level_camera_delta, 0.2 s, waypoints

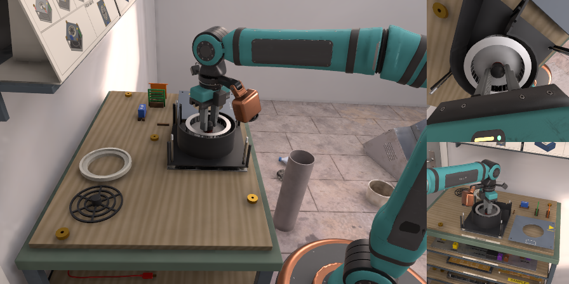R 17 461 770, 1 100 0, 70 0 71, 29. Camera 560, 4 56 83, 100 -7 0

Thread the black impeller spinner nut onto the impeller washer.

R500500501500545500492
